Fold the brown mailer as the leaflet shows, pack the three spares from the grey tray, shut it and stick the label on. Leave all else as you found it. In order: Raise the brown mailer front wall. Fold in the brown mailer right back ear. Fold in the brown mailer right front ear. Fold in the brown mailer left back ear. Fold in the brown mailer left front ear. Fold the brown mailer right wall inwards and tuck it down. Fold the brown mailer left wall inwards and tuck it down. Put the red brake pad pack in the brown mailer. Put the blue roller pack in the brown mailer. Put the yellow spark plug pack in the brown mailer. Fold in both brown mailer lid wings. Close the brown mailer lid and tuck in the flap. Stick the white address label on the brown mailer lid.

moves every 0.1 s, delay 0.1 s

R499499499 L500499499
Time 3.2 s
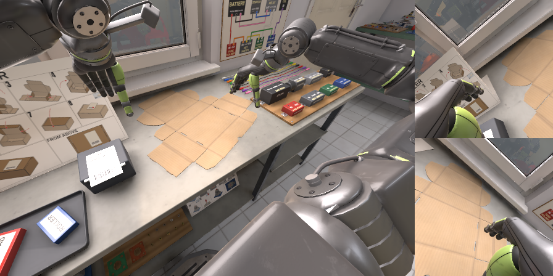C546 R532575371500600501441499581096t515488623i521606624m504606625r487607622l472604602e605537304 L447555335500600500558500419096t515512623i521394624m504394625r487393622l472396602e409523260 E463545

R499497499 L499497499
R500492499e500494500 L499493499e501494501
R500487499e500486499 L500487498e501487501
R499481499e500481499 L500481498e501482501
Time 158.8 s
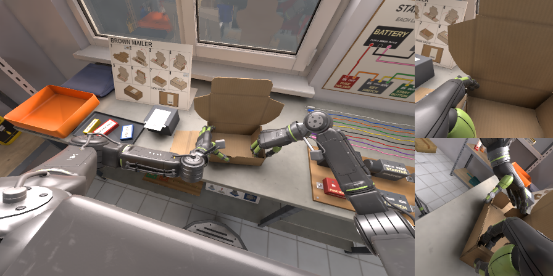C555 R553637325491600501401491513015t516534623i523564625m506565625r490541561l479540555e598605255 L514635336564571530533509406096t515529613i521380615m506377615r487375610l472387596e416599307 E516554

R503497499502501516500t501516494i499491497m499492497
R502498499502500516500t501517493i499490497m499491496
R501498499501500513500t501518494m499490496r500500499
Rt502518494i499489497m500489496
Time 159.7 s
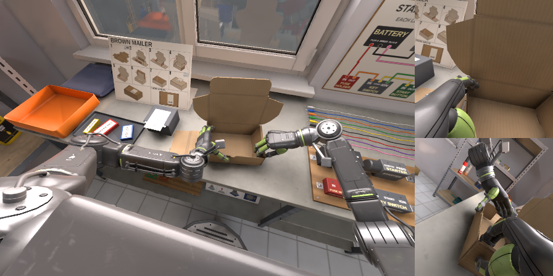C555 R554636325466594504407466513013t515537623i523564625m506564626r490541560l479541554e598609250 L514635336564571530533509406096t515529613i521380615m506377614r487375610l472387596e416599307 E516554

R495499501500500486500t500498500i501502500m500502500r500499501
R495499502503500487500t500497500i500504500m500504500
R496499502506501489500m500503500
R497500502506501490500i500502500m500502500
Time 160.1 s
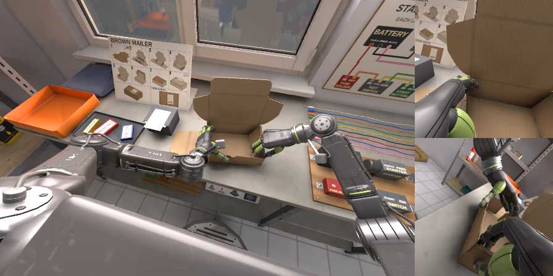C555 R553636325483598505402483513021t516531624i524566625m507567626r490541560l478540555e599607252 L514635336564571530533509406096t515529613i521380615m506377614r487375610l472387596e416599307 E516554

R498501502506501491500i500501500
R498501503507500492500t499503499 Lt500502499i500496497m498499499r501500499l499493493
R498502503507500492500
R499502504507500492500t499504499 Lt500502499m498499499
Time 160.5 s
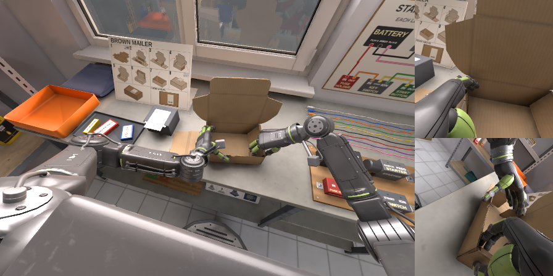C555 R552637327497599514401495513025t516529624i524569625m507569626r490541560l478540555e599606252 L514635336564571530533509406096t515529613i521380615m506376614r487374610l472385595e416599307 E516554

R499503504509500492500t499506499i499495499m499495498r500500505l501500504 Lt500501499
R499504504513500493500t500516496i498490498m499490497r500500502l501500502 Lm497501500
R500504502515499495500t502528489i498485495m499485494r500501499l500501500 Lr502503502
R501504499514499497500t505537482i498483494m499484493r500500497l500500498 Lm496502501
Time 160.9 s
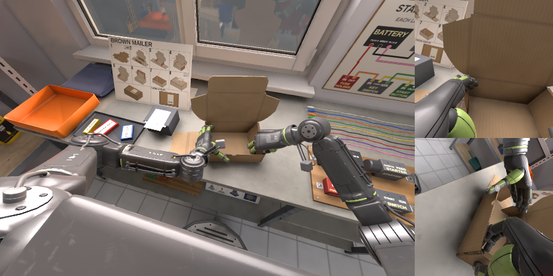C555 R553638330509595529401505514020t515531623i524566625m506566624r490541563l479539557e600607250 L514635336564571530533509406096t515531612i521376612m506374613r486373608l471382591e416599307 E516554

R501503499511499499500r500500497l501500498 Lm496503501r502504503
R501503499t505536482i498484495m499485493r500500497l501501498 Lr503505503
R501503499l501501498
R501502499500500501500t504533483m500486494r500501497l500500498 Lm496503501r504505503
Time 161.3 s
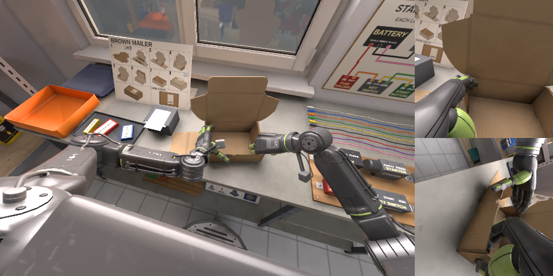C555 R554638330511590543401506514012t516535622i523562624m505562623r490541560l479540555e602609244 L514635336564571530533509406096t515531611i521376612m505374613r486373608l471381591e416599307 E516554

R500501499501500504500l500500498 Lr504506503
R500499499502500509500
R500498499502499512500
R499497499502499515500t504531484i498487495m500486494r499501499l500501499 Lr505506503
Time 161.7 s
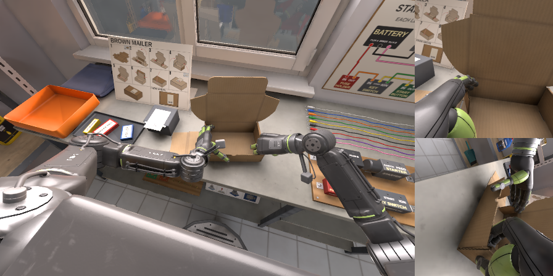C555 R555638330506590544401500514004t516539621i522558623m506559623r490542557l479541552e602609241 L514635336564571530534509406096t515531611i521376612m505375613r486374609l471381591e416599307 E516554

R499496500502500516500 Lm495502500
R499497500502500517500
R498497500502500514500m498484492r500501499 Lr506506503
hold
